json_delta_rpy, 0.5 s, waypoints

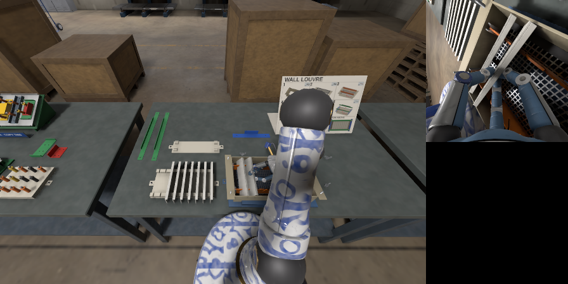R 384 -26 913, 0 74 -67, 0 -67 -74, 1, tips 0 -13 146, 5 3 146, -6 3 146. Base. Head 0 49. Camera 18 151 1547, 66 0 -75, 0 -100 0

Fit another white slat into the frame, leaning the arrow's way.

{"arm": {"position": {"x": 0.0, "y": 3.3, "z": -3.9}, "rotation": {"roll": 0.5, "pitch": 0.0, "yaw": 0.0}, "thumb": {"thumb_x": 0.0, "thumb_y": 2.0, "thumb_z": -2.0}, "index": {"index_x": -2.0, "index_y": -0.9, "index_z": -4.0}, "middle": {"middle_x": 2.0, "middle_y": -0.9, "middle_z": -4.0}}, "base": {"forward": 0.0, "left": 0.1, "turn_left": 0.0}}
